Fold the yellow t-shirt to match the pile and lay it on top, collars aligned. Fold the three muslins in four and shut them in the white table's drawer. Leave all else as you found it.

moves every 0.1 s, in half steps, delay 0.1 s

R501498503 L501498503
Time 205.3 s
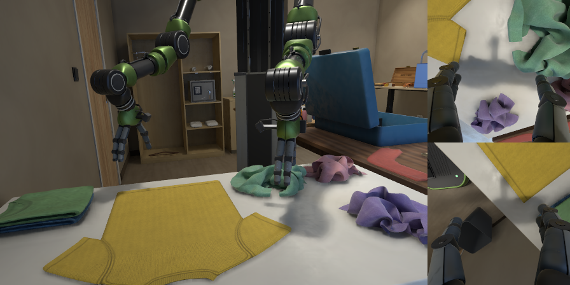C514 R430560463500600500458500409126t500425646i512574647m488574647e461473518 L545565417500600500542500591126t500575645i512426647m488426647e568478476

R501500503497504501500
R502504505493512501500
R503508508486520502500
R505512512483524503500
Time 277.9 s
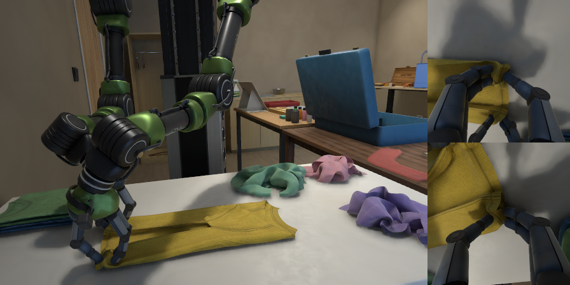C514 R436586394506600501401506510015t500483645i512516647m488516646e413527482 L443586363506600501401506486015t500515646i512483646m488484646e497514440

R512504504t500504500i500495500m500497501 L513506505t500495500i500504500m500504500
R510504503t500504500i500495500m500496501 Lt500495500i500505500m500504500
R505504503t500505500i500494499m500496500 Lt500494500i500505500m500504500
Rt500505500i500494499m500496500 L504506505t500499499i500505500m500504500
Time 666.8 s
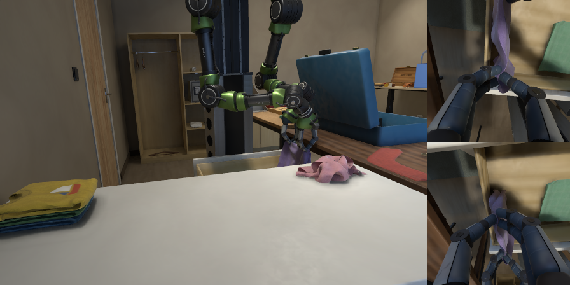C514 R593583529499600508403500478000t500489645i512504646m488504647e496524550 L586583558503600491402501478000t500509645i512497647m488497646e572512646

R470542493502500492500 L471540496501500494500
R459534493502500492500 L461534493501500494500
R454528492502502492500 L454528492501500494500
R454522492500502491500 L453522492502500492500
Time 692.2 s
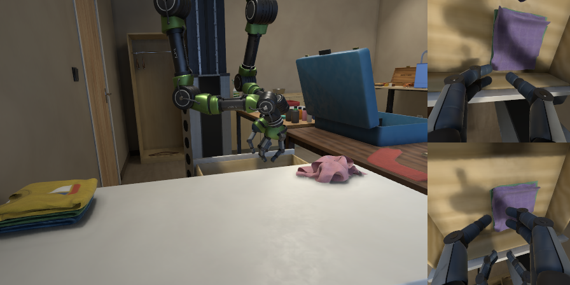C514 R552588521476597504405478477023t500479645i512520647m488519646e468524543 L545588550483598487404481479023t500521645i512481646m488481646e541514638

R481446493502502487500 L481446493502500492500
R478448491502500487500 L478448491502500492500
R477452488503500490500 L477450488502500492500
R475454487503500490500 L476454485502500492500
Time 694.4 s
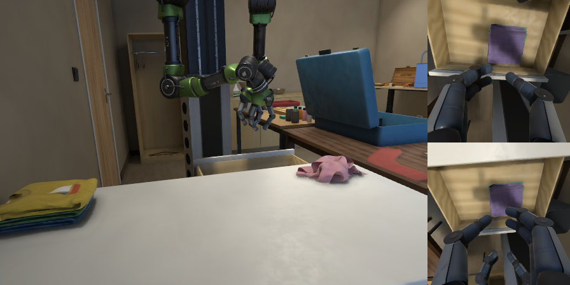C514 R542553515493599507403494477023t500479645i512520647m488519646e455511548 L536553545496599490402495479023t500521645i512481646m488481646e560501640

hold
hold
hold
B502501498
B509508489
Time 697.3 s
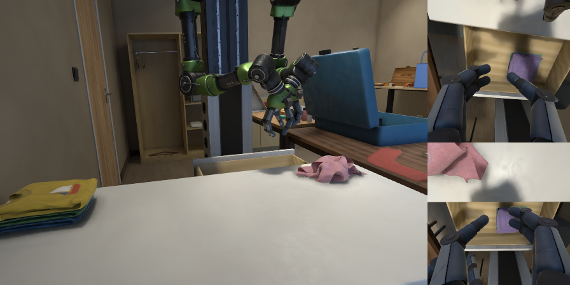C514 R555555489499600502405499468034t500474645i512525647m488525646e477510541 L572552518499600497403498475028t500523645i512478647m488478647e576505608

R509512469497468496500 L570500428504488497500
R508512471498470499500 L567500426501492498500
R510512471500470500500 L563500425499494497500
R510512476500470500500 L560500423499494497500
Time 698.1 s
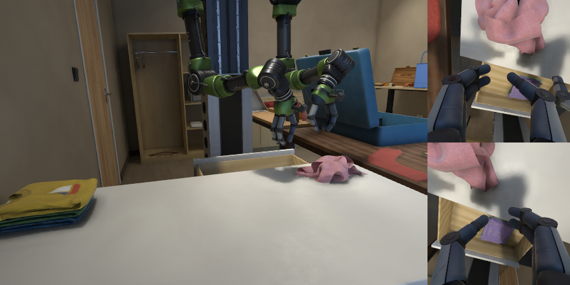C514 R559560478501600500424501435034t500474645i512525647m488525646e487509531 L596553491500600500408500462028t500523645i512478647m488478647e581510577

R509510487500478500500 L533502436498496499500
R505504494500486500500 L519500458
L507498481
hold
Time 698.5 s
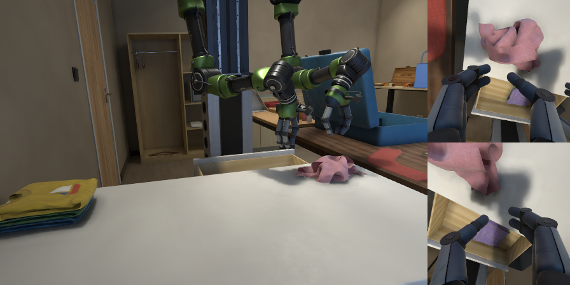C514 R561562476501600500434501425034t500474645i512525647m488525646e491508527 L602554479500600500408500460028t500523645i512478647m488478647e586509566

hold
hold
R511486492505500496500t500496500i500505500m500505500 L511494497
R523470482512498490500t500495500 L522490491t500496499i500503499m500503499
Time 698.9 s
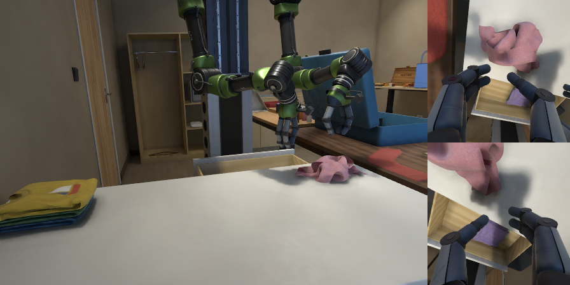C514 R561562476501600500434501425034t500474645i512525647m488525646e491507527 L603553478500600500408500460028t500523645i512478647m488478647e586509565

R532458476519498485500 L532486485t500498500i500502500m500502500
R539456473521498481500i500502500 L536486482500502500500t500496499i500503499m500503499
R542460470523498481500 L538486483t500500501i500501501m500500501
R545466469524498479500 L539484484
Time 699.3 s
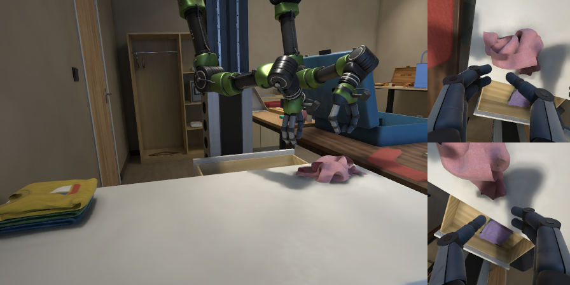C514 R566556472508599510435513425043t500469645i512529647m488529646e495505520 L608552476500600500408500460023t500520645i512480646m488480646e588508561

R546472467527496478500 L539486486501502498500
R547476466527496478500 L538486483
R545480465527496478500 L534488486500502500500
R545486465525498477500 L533490488500502500500
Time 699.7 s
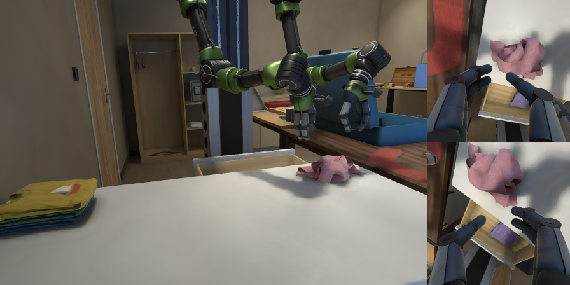C514 R575550467520594526440533427044t500469645i512530647m488530646e501500509 L615549473500600500408500461024t500521646i512480647m488480647e592507556

R541490467524498479500 L531492489
R537494472521498481500 L525494490
R522494484513498488500 L514496494
R510496494
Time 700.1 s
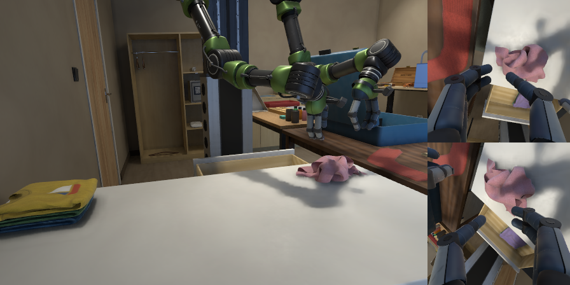C514 R583548461531586541447551433044t500469645i512530647m488530646e508492496 L621548470500600500408500462024t500521646i512480647m488480647e595505552

hold
hold
hold
L499498502
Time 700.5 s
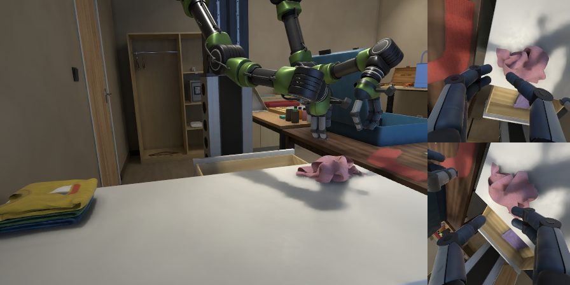C514 R585548460533584543448554434044t500469645i512530647m488530646e510490494 L622548470500600500408500462024t500521646i512480647m488480647e596505552

hold
hold
hold
L499496502
hold
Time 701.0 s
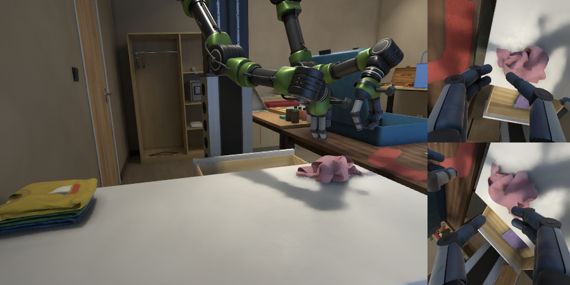C514 R585548460533584543448554434044t500469645i512530647m488530646e510490494 L622548470500600500408500462024t500521646i512480647m488480647e596505552

hold
hold
R496500503 L497500501
R496508503e502506496 L497510501e502508496
R496524503e502522496 L497524501e502524496
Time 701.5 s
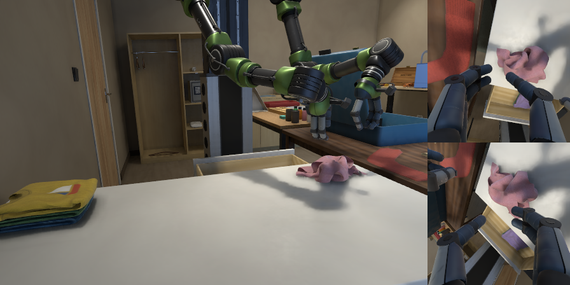C514 R585548460533584543448554434044t500469645i512530647m488530646e510490494 L622548470500600500408500462024t500521646i512480647m488480647e596505551

R499542502e503536495 L499542502e502540496
R499556502e504542493 L499556502e501548498
R499558502e504544493 L499558502e501550498
R497554501e503544495 L499554502e501550498
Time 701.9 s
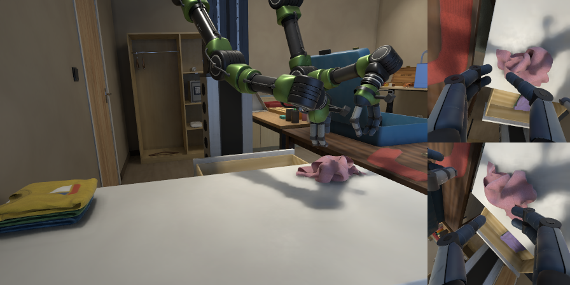C514 R585555460533584543448554434044t500469645i512530647m488530646e510495494 L622555470500600500408500462024t500521646i512480647m488480647e596511552

R497548501e503546495 L497548501e502550496
R497538501e501550498 L497540501e502548496
R499522502e500540500 L497524501e503538495
Re500520500 L499508502
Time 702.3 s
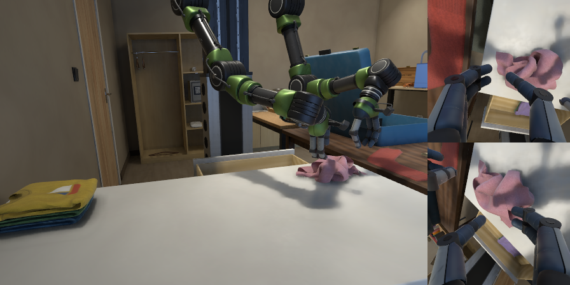C514 R585564460533584543448554434044t500469645i512530647m488530646e510504494 L622564470500600500408500462024t500521646i512480647m488480647e596520552

R498500504
hold
hold
hold
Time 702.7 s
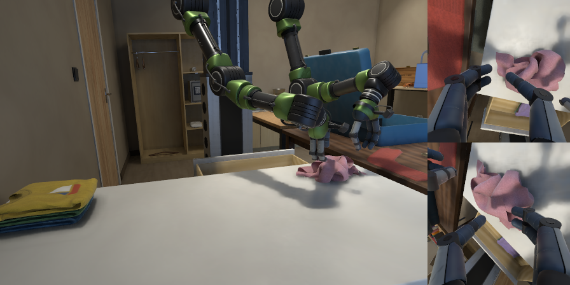C514 R585566460533584543448554434044t500469645i512530647m488530646e509507494 L622565470500600500408500462024t500521646i512480647m488480647e596522551

R501504503
R502510505
R504516509
R505518512
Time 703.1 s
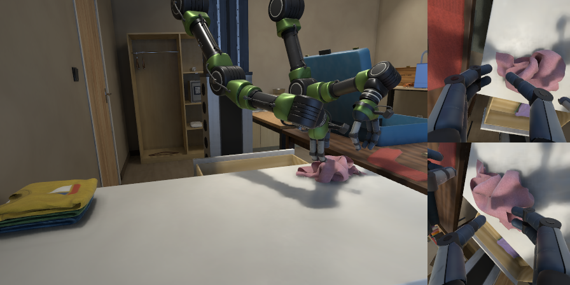C514 R585566460533584543448554434044t500469645i512530647m488530646e510507494 L622565470500600500408500462024t500521646i512480647m488480647e596522551

R507520513
R506520514
R506520514501500498500
R506518514
